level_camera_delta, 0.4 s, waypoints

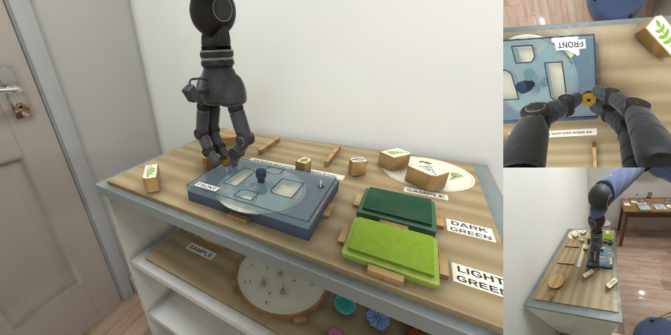R -64 205 496, 0 100 0, -78 0 62, 12, tips 0 -19 176, 15 17 178, -15 15 178. Camera 276, -2 43 90, 100 5 0

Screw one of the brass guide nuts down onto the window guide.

R498501499500590500488t500512495i500492497m500491497
